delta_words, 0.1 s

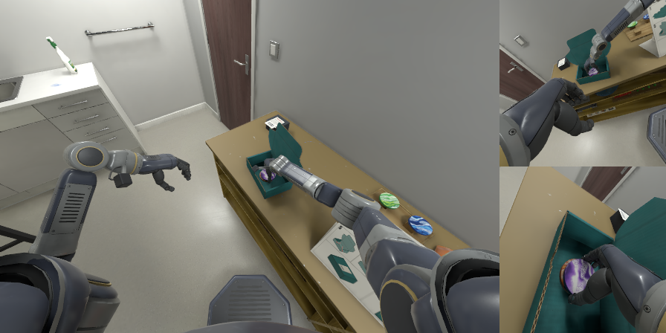R 99 733 540, 0 100 0, -12 0 99, 78, tips 15 0 125, 20 94 127, 4 91 126, -12 92 122, -27 93 108. L -236 466 309, 18 98 -6, -70 9 -71, 45, tips 15 -17 125, 21 -77 125, 4 -77 125, -12 -77 122, -28 -80 109. Base. Head -1 51. Camera 1562, 0 78 63, 100 0 0

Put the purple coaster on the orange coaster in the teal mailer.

R down 2 tipaway 0 close 2t500499500i500501500m500501500r500501500l500500500 L right 0 close 1t500500499i500500500m500500501r500500500l500500500 B500500500
